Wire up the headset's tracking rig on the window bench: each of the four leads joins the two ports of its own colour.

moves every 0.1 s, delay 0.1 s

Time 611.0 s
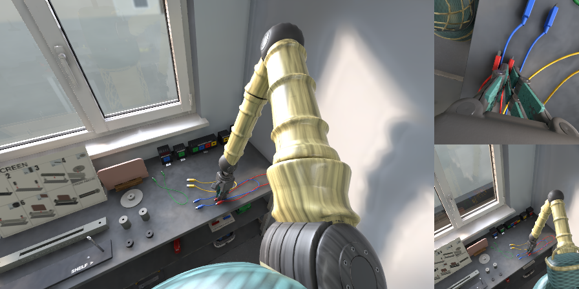C541 R506704386487599493453500588007e545530393

R511485508509511490500e533499496
R513488512511514489500e527503498
R512488513512515489500e519503498
R511487512513514489500
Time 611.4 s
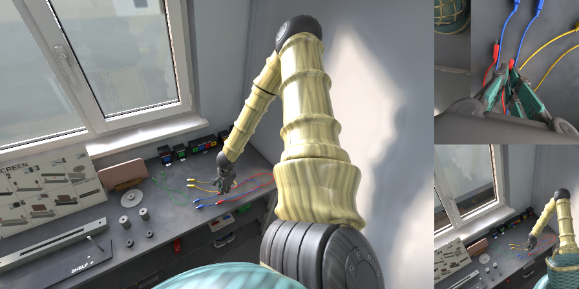C541 R511696390501600508469493595007e558528390

R512486511514514490500
R513485511515515491500
R514486512516515492500
R514487513516515492500
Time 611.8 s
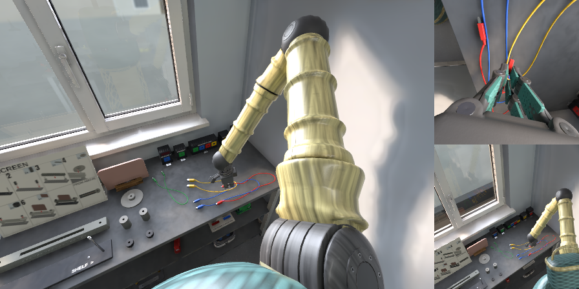C541 R517689396519595526489475596007e559528391

R514487513516515493500
R513487515517515494500
R513488516518515495500e493507505
R513489519519514497500
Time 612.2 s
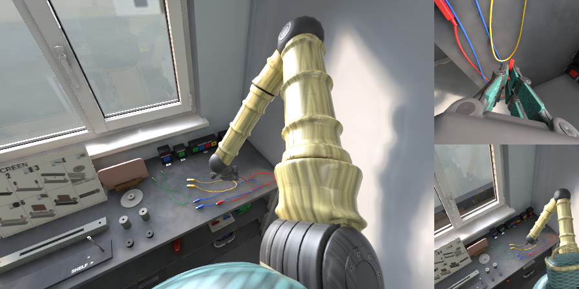C541 R522684401533585540505456590007e556528391

R513491521520514498500
R512492523520513499500
R511494524521513499500
R509497526522513501500e491519507
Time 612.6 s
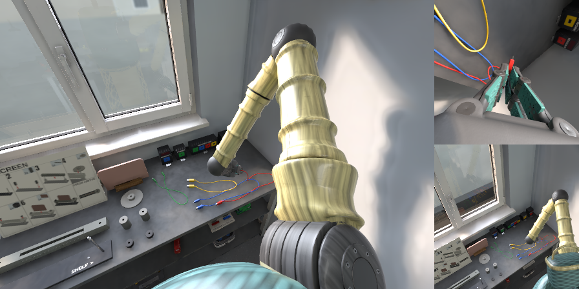C541 R529680412548568556522429567007e552534394

R507499528523512503500e494522508
R507502529523511505500e494524508
R506504532523510505500e492525508
R506506537522509504500e489527508
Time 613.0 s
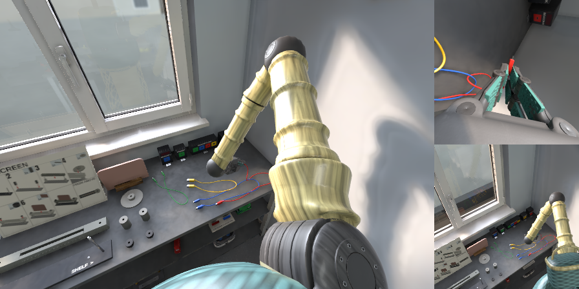C541 R532680425556550566536413534007e549545397

R505507543519508502500e486526507
R506509549512506496500e480523506
R507510552505505491500e475522505
R507510552502505489500e473524505
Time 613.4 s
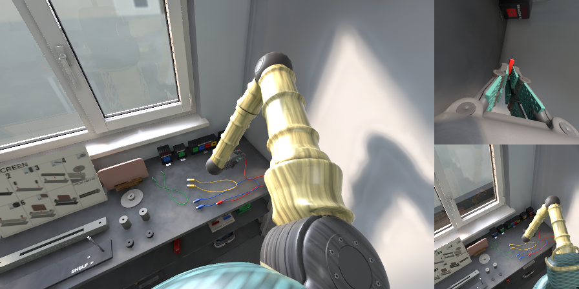C541 R535683445565532569536407508007e541555400

R506510552501505489500e473526504
R506510551500504489500e474528503
R506509549500504489500e476532502
R506508546500504490500e480533501
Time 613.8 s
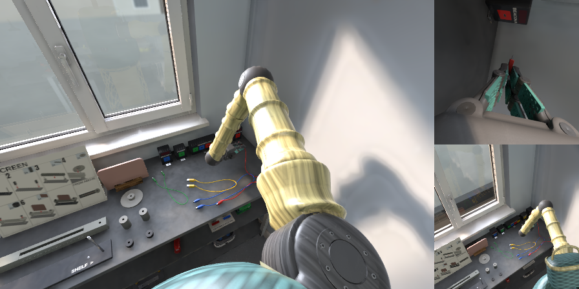C541 R538687465574520564523403504007e532564401

R505509542500503491500
R504509540500503492500
R504510536500503493500
R502515523500501495500
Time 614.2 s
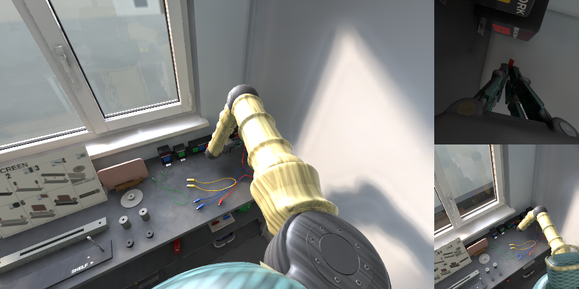C541 R541692486581507558508400502007e521585401

R501519509e495527497
R500513502
hold
hold
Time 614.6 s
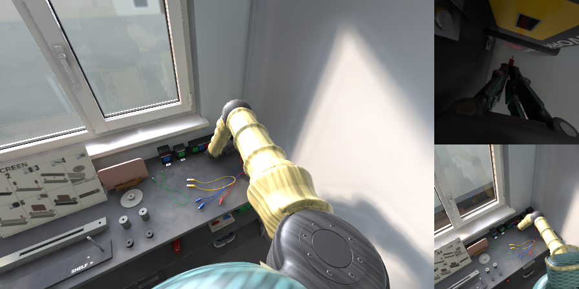C541 R542698490581505558505400501007e519592400

hold
R498502505499500497500
R496504510499501495500
R496503507
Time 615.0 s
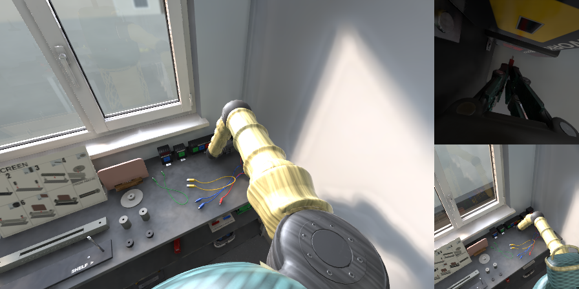C541 R541698492581504558503400502007e518594400

R497501503
R498498502
R498498502
R498499503
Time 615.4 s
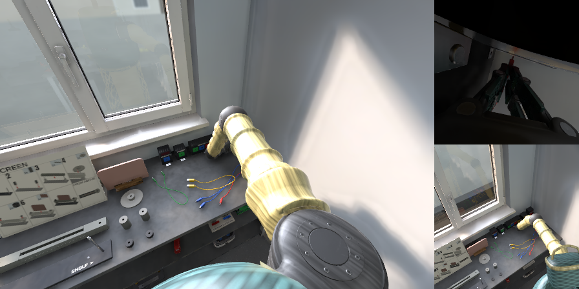C541 R540699494582502558500400503007e516598399

R497500504
hold
hold
R500500501
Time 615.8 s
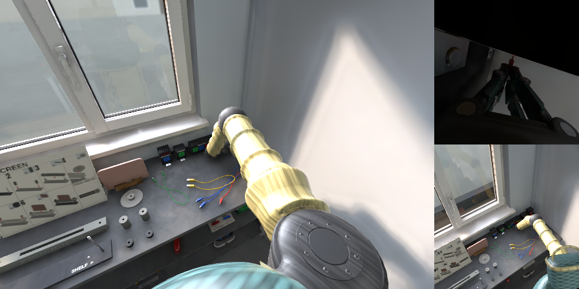C541 R540699495582502557500400502007e516599399

R501500498
hold
R500499498
R499499499
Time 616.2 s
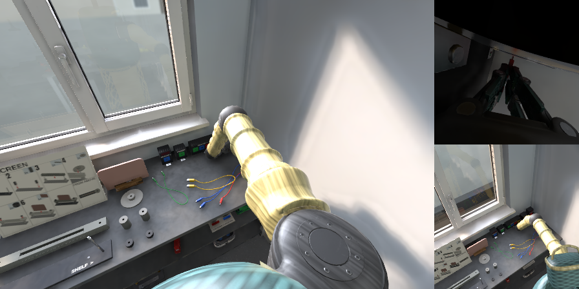C541 R540699494582502558500400502007e516598399

R498499501
R498499503
R498499503
R498499502
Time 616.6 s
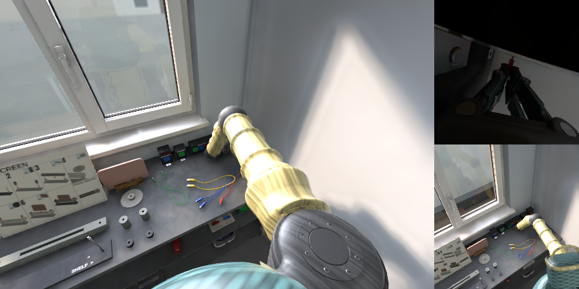C541 R540699494582502557500400503007e516598399

hold
R499499502500499500500
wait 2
R499499503
hold
R499499504
hold
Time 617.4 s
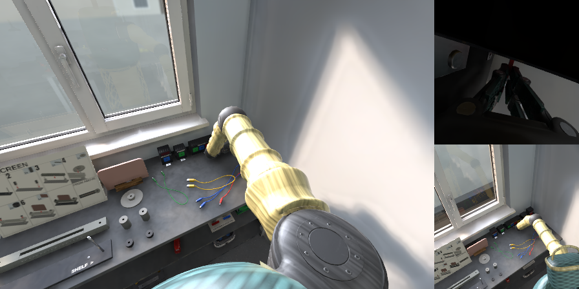C541 R540699495582502557500400503007e515598399

R499499503
hold
R499499503
R498499504
R497500506501499501500
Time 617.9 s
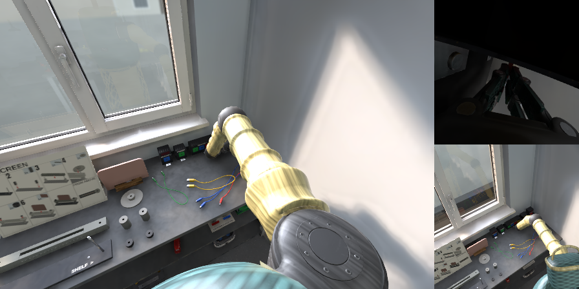C541 R539699495582502557500400503007e515599399

R497500506
R497500506501499500500
R497499507
hold
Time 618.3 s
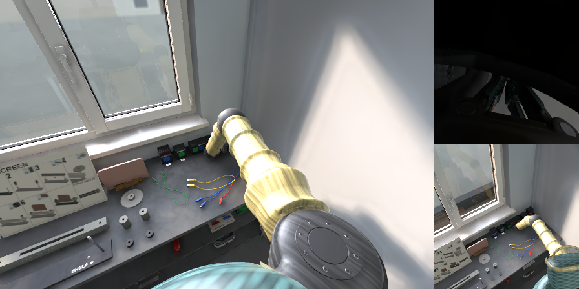C541 R539699496582501557501400502007e514600399

hold
R499499504
R501499501
R501499499
R501499499
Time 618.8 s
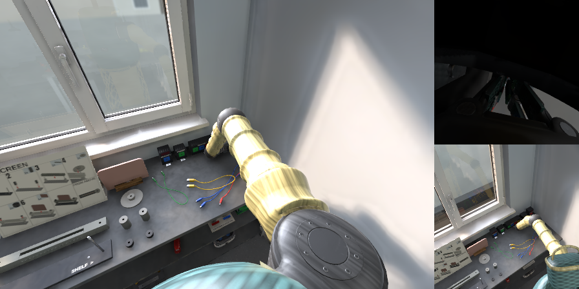C541 R539699496582502557501400502007e515599398

hold
R500499499
hold
hold
hold
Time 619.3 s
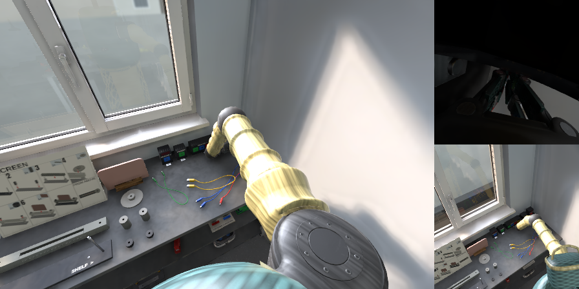C541 R540699495581502558501400502007e515599398

hold
R501499498e506500501
Re505500501
hold
hold
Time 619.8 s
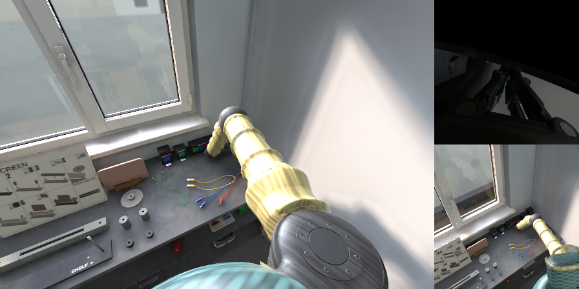C541 R540699495581502558501400502007e516598398

hold
R501499498500501500510
R499498497500501500511
R494497494
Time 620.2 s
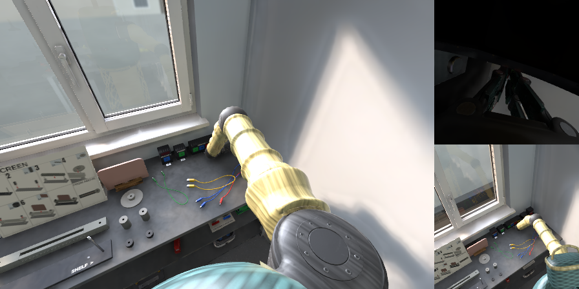C541 R540699495582502558501400502018e516598398

R488494492500500500504
R489483493
R493472495
R497470497e507471504
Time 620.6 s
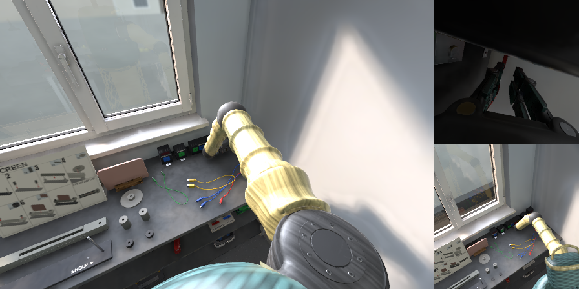C541 R536693492581502558501400502023e515590399

R499474498
R499485499
R499495500
hold
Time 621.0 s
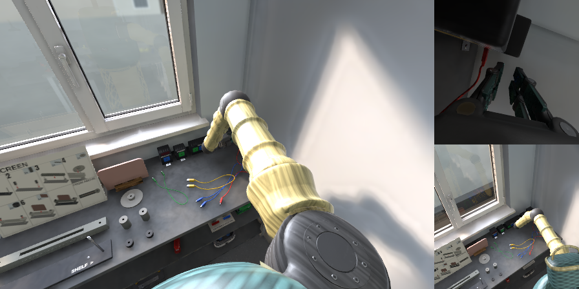C541 R535686492581502558501400502022e517583400

hold
hold
hold
R499499500
R498499500
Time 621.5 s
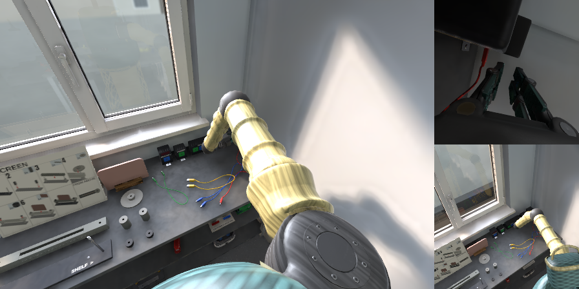C541 R535686492582502558501400502022e517584400

hold
hold
hold
R496499495497499503503
R492499490494498505508
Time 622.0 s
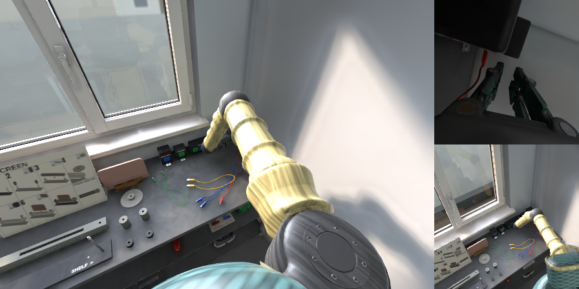C541 R535686492581503558501400503022e517582400

R489498485491498508500
R486499482489497510505e519469502
R484499480488496511500e523467501
R484500479487495511505e522468500
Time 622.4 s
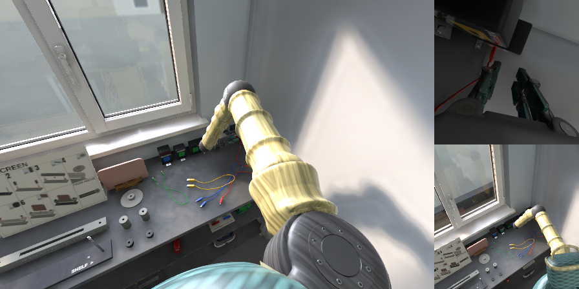C541 R530686486578518560512402515036e522573401

R482500478487494511500e524470499
R481499477488493512506e527471498
R481499476488493512500e528477498
R481499476488493511503e528479497
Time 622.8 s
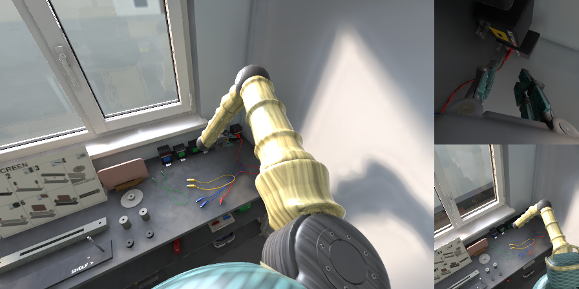C541 R522687477567542561526410535048e532560401

R480500476488492511500e529480496
R479500475489490511500e529484496
R479499474490490511500e530485495
R478499473490490511500e528488495
